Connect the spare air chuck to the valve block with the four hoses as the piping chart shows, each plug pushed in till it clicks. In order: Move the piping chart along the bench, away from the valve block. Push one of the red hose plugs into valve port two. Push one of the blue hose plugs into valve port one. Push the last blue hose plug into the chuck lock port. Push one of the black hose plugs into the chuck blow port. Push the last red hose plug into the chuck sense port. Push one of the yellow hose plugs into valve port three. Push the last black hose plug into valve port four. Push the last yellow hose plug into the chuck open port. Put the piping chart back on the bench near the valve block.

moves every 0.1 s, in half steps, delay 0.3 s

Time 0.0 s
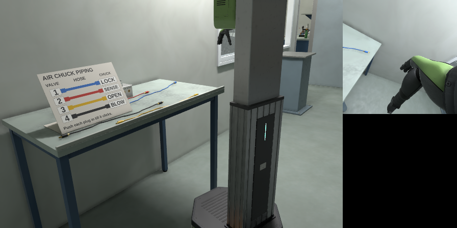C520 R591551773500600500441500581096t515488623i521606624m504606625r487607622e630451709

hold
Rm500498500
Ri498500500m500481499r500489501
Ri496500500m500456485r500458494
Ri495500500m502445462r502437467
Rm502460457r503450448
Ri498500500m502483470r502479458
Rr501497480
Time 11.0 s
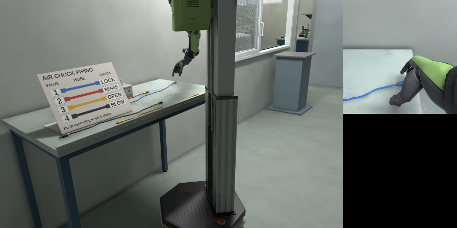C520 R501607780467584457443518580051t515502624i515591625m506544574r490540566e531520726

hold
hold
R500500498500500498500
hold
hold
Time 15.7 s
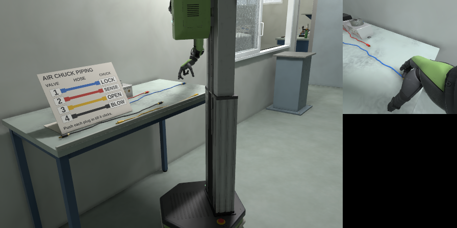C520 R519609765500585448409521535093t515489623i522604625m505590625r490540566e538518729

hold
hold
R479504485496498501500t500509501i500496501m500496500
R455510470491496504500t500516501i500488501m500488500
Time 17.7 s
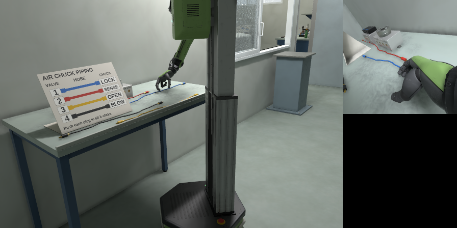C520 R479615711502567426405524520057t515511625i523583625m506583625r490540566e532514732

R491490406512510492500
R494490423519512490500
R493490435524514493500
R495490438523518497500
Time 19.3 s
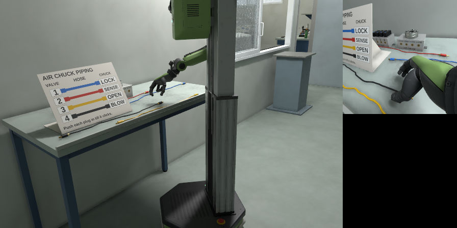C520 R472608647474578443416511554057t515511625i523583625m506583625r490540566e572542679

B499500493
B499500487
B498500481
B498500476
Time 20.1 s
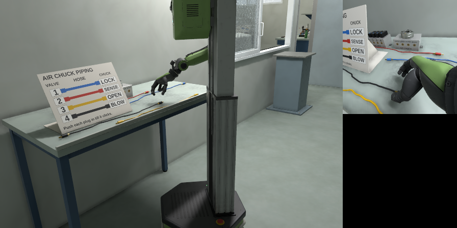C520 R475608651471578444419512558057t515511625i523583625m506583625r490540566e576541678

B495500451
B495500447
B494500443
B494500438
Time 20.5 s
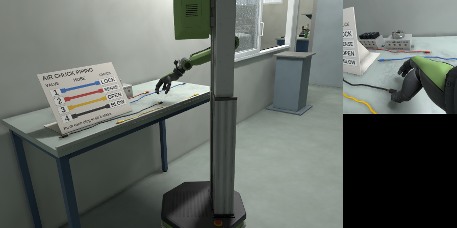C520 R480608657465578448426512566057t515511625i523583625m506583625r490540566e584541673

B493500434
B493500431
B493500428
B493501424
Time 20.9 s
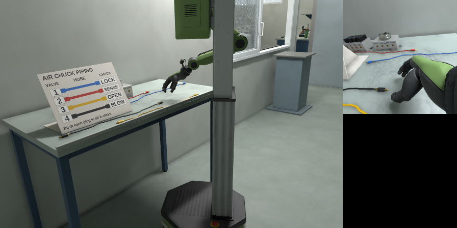C520 R490608665457578454438512577057t515511625i523583625m506583625r490540566e595541664

B492501421
B492501418
B492501416
B491501414
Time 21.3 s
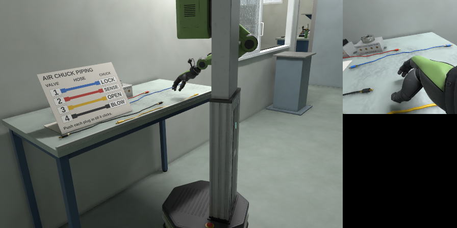C520 R503608672450578462452512587057t515511625i523583625m506583625r490540566e607541650

B491501412
B491501411
B491501410
B491501409
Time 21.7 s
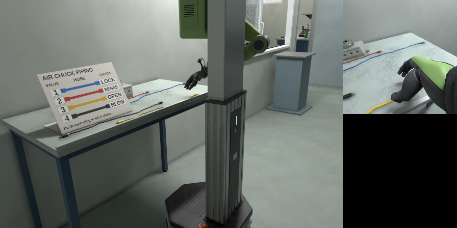C520 R523608678442578477477512597057t515511625i523583625m506583625r490540566e617541632

B491501408
B491501408
B491501408
B491501408
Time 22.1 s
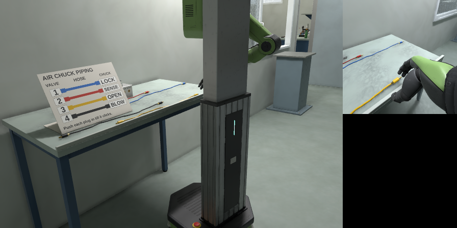C520 R543608678438578492502512599057t515511625i523583625m506583625r490540566e622541610

B491501410
B491501411
B492501412
B492501414
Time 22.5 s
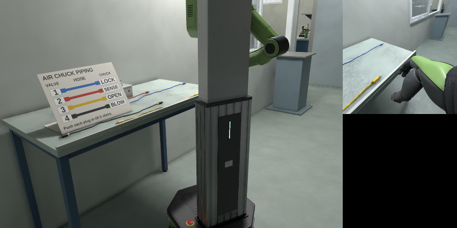C520 R563608673438578509528512595057t515511625i523583625m506583625r490540566e622541586

B492501416
B492501419
B492501421
B492501424
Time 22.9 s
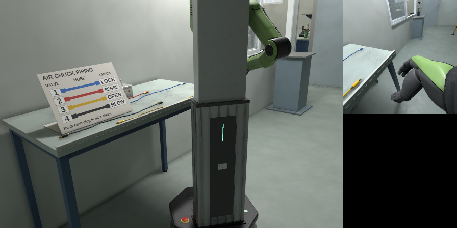C520 R579608665441578523549512586057t515511625i523583625m506583625r490540566e616541565

B493501427
B494501430
B494501434
B494501438
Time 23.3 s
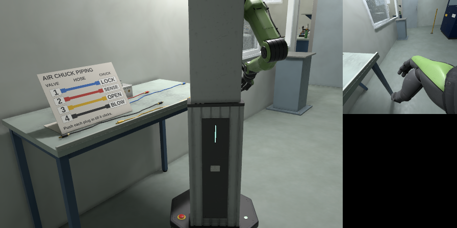C520 R594608652449578537569512571057t515511625i523583625m506583625r490540566e606541547

B494501443
B495501447
B495501451
B496501455
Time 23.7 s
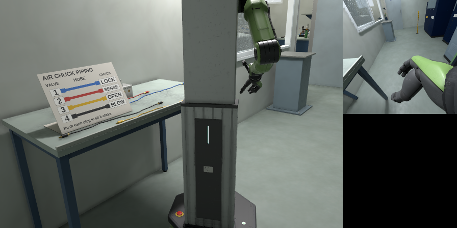C520 R603608639457578546582512556057t515511625i523583625m506583625r490540566e594541535

B496501460
B497501466
B498501471
B498501476
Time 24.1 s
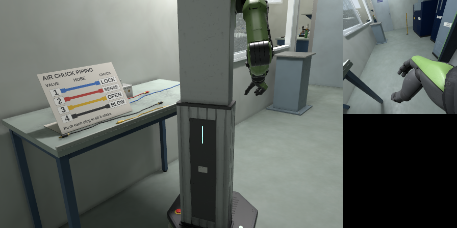C520 R608608629464578552589512544057t515511625i523583625m506583625r490540566e584541527

B498501481
B499501486
B500501492
B499501496
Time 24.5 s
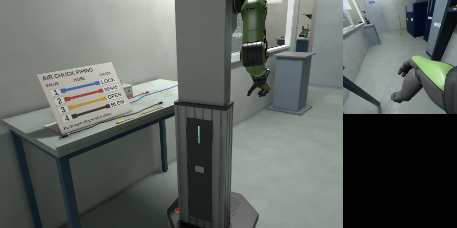C520 R610608623468578554592512537057t515511625i523583625m506583625r490540566e578541523

B494501499
B486501500
B476501503
B466500506
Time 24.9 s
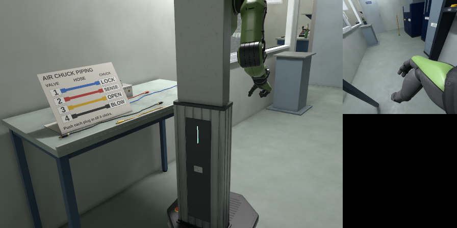C520 R610608621470578555593512534057t515511625i523583625m506583625r490540566e575541522

B458500509
R497500499 B451500507
B444499507
B438499507
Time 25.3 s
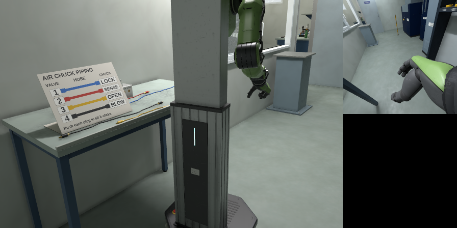C520 R606608612471578556594512532057t515511625i523583625m506583625r490540566e570541514

B433499506
B429499503
B427498503
B426498503
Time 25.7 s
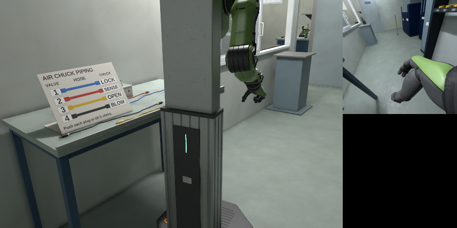C520 R595608594471578555594512533057t515511625i523583625m506583625r490540566e558541495

B426498501
B427499499
B431499498
B435499498
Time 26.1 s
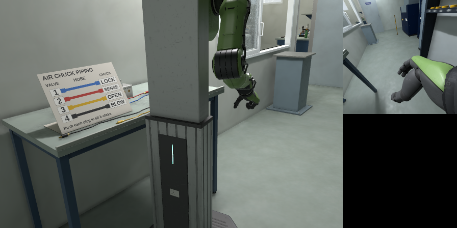C520 R579608568471578555594512533057t515511625i523583625m506583625r490540566e544541470

B440499498
B446499498
B453499498
B461499498
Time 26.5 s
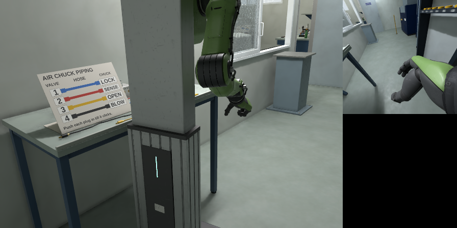C520 R565608543471578556594512533057t515511625i523583625m506583625r490540566e529541445

B470499497
B479499497
B489499497
B496499500
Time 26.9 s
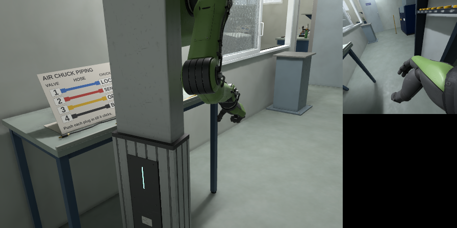C520 R554608526471578556594511533057t515511625i523583625m506583625r490540566e519541428

B499499507
B498499516
B497499524
B495499531
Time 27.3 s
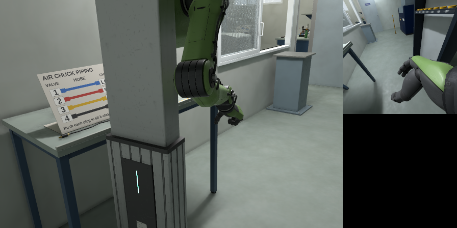C520 R552608521471578556594512533057t515511625i523583625m506583625r490540566e516541423

B493499537
B492499543
B492499549
B491499556
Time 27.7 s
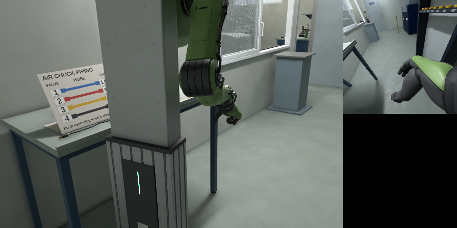C520 R549608524468578554592512538057t515511625i523583625m506583625r490540566e519541423

B489499562
B488498566
B488498571
B487498575
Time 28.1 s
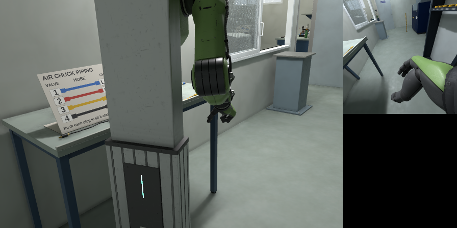C520 R543608529460578549585512551057t515511625i523583625m506583625r490540566e527541425

B486498578
B486498581
B486498584
B485498586
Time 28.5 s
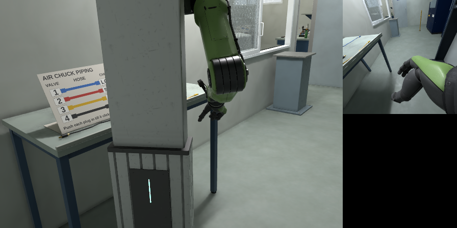C520 R532608534451578540573512567057t515511625i523583625m506583625r490540566e538541430

B485498587
B485498587
B486498588
B486498587
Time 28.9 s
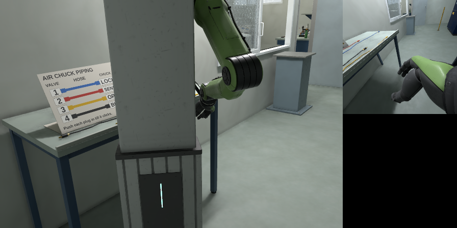C520 R519608538443578527555512583057t515511625i523583625m506583625r490540566e550541438

B486498585
B486498583
B487498580
B487498577
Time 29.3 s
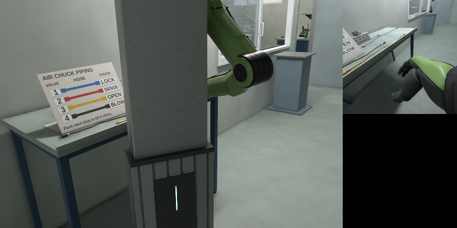C520 R506608539439578514535512593057t515511625i523583625m506583625r490540566e559541449

B488498573
B489498568
B490498563
B491498558
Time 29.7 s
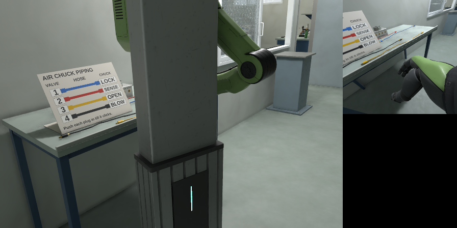C520 R491608535437578497510512599057t515511625i523583625m506583625r490540566e565541461

B492498551
B493498545
B494498539
B495498532
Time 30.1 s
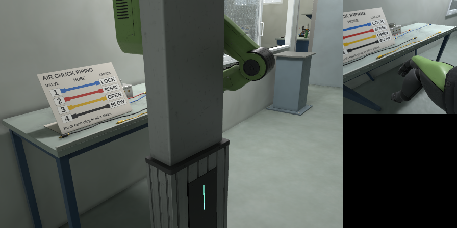C520 R481608531439578485491512599057t515511625i523583625m506583625r490540566e568541472

B497498525
B498498517
B499498510
hold
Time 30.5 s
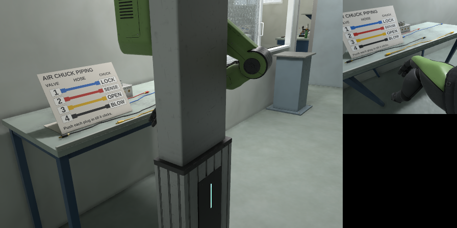C520 R476608528441578479481512598057t515511625i523583625m506583625r490540566e568541478

hold
B500500500
E509499
E530498
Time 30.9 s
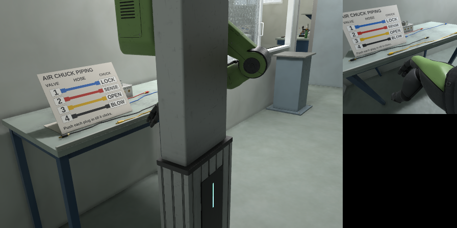C520 R474608526442578477477512597057t515511625i523583625m506583625r490540566e568541480

E562497
E596495
E625494
E644493
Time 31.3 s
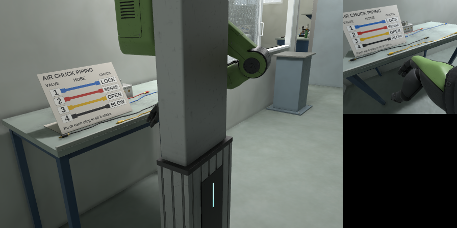C520 R474608526442578477477512597057t515511625i523583625m506583625r490540566e568541480

E652492
E648492
E631493
E603495
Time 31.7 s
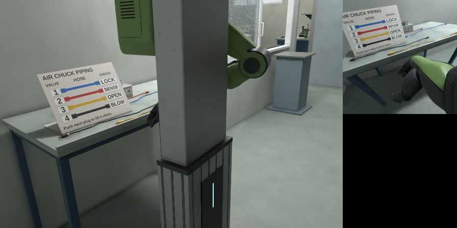C520 R474608526442578477477512597057t515511625i523583625m506583625r490540566e568541480

E567497
hold
hold
hold
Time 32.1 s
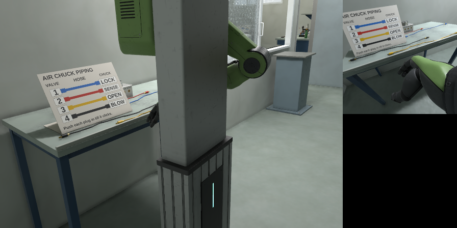C520 R474608526442578477477512597057t515511625i523583625m506583625r490540566e568541480

hold
hold
hold
R480486515504498498500
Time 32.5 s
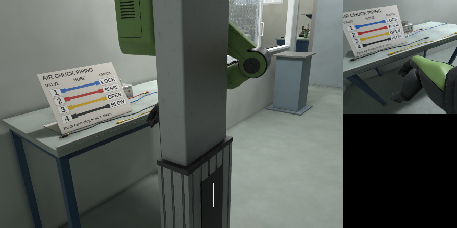C520 R474608526442578477477512597057t515511625i523583625m506583625r490540566e568541480

R458472531509494494500
R438458549514492490500
R427450558515490489500
R419446562518492488500
R416446563517492487500
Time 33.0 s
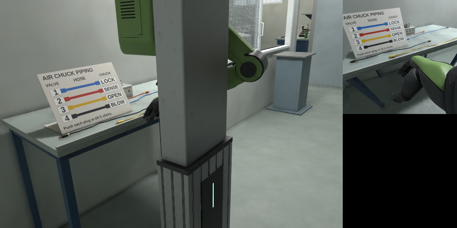C520 R469605530444580479475508597057t515511625i523583625m506583625r490540566e566545482

R416444563514492488500
R417444564512492487500
R419446565509490484500
R419446565508490481500
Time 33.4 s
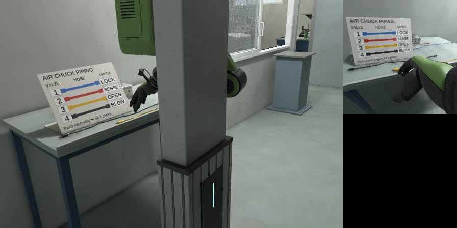C520 R453594543453587485470500595057t515511625i523583625m506583625r490540566e551559489

R417446564506488482500
R417444564502488480500
R417444564501486478500
R417444564499486477500
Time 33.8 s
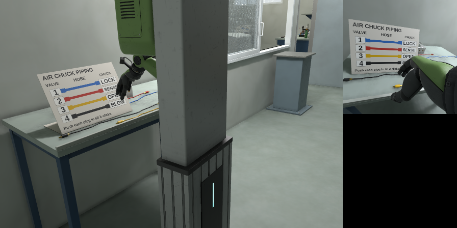C520 R437583557464592488463497593057t515511625i523583625m506583625r490540566e525572503

R417444564496484478500
R416442566495484477500
R416442566495482477500
R419442565496480478500
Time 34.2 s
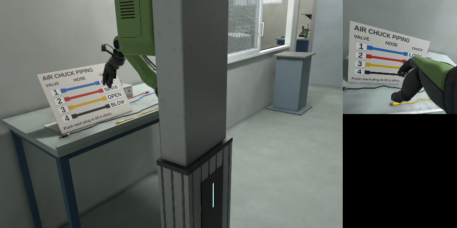C520 R422574568478596486455503589057t515511625i523583625m506583625r490540566e495571522

R419444565495480479500
R419444565496480482500
R421446562496480482500
R427450558496480485500
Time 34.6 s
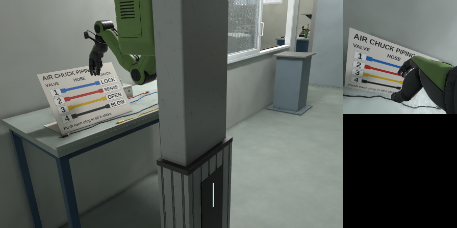C520 R406562581497598480445515582057t515511625i523583625m506583625r490540566e469557539

R432454554498480489500
R437460551500482493500
R441470549504484498500
R443484545506486502500
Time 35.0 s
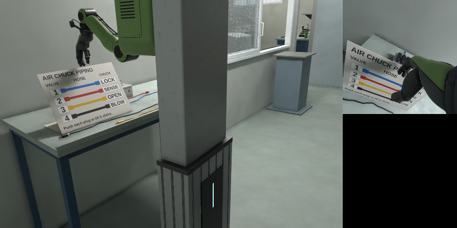C520 R388550595515596476436528572057t515511625i523583625m506583625r490540566e451535551

R461510531508490503500
R480528515505494503500
R494528505503496502500
hold
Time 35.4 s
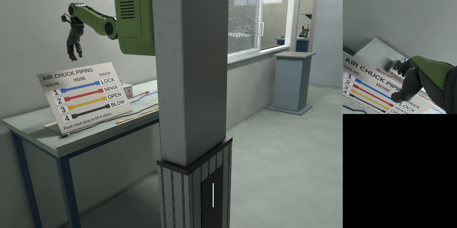C520 R377544604520596480429528564057t515511625i523583625m506583625r490540566e442511556

R499502502
hold
hold
R505524496t500503500i500497500m500497500
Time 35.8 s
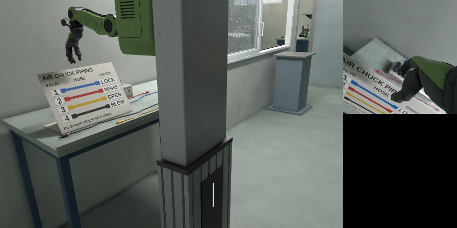C520 R375548605520596482427527563057t515511625i523583625m506583625r490540566e442509557

R510548493500502500500t500509499i500496500m500496500r500500499
R513560489t500503500i500497500m500497500r500500501
R511552491t500507500i500492500m500492500r500500501
R509544491t500503500i501495500m500490500
R506536492t500504500i500495500m500495500
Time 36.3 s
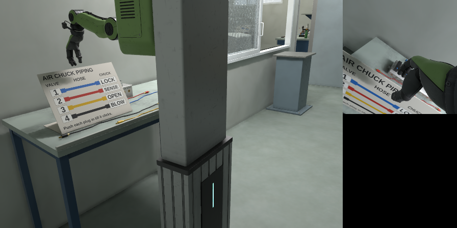C520 R376553604520596482427526563052t515514624i523580625m506581625r490540566e443514556

R503520495t500504500i500495500m500496500r500500499
hold
Rt500503500
Rt501513497i500493498m500493498r500500498
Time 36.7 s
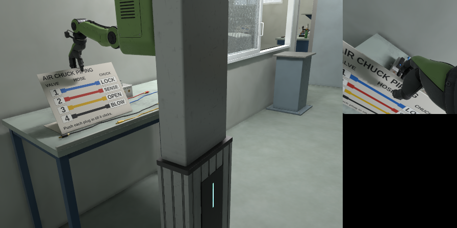C520 R378562603520596482427526564039t515519624i524574625m506572625r490540567e445521554

Rt500503500i500496500m500497500r500500501
Rt500503500i500496500m500496500r500500501
Rt499500501i500498501m500497501
Rt500503500i500496500
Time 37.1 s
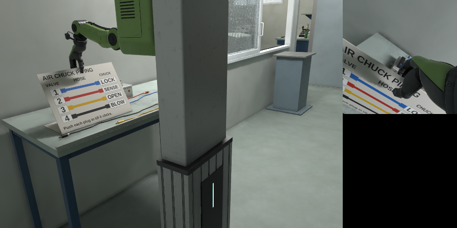C520 R378563603519596482427526564028t515525624i523568625m506568625r490540565e445522554

Rt500503500i500496500m500496500
Rt500504500i500495500m500496500
Ri500495500m500496500
Rt500503500i500495500m500496500
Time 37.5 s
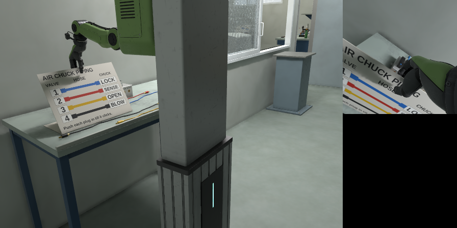C520 R378563603520596482427526564019t515529624i523564625m506563625r490540566e445522554

Rt500503500i500495500m500496500
Rt500503500i500495500m500495500
Rt500504500i500495500m500495500
Rt500504500i500496500m500495500
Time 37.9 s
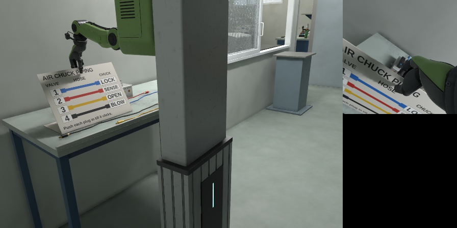C520 R378563603520596482427526564011t515533624i524558625m506559625r490540566e445522554

Rt500504500i500498500
Rt500507498i499495498m500497498r500500499
Rt502522491i497488495m499490494r500500497
Rt505535481i495481490m498484489
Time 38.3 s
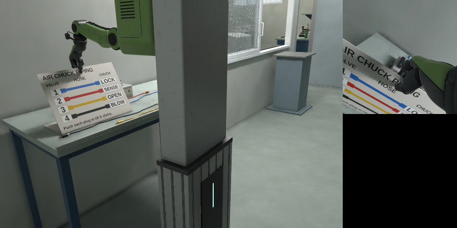C520 R378563603520596482427526564001t515537624i524553626m506553625r490540566e445522554

Rt505537478i494480489m498482488r500500497
Ri494479489m498481489r500500497
Rt505536479r500500497
Rr500500497
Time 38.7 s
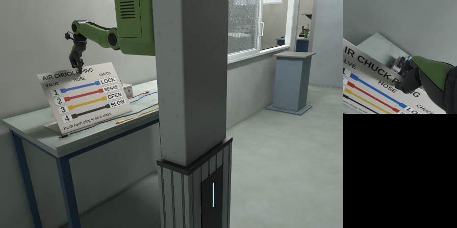C520 R378563603520596482427526564000t515539624i524551626m506552625r490540564e445522554

Rm498481488r500501497
hold
R501498498r500501498
R511490488504500505500
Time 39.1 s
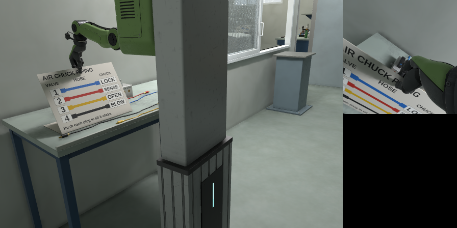C520 R378563603520596482427526564000t515540623i524551625m506552625r490540560e445522554

R525482476509500509500r500501498
R540476465512498514500
R546474459514498518500
R551474453515500520500
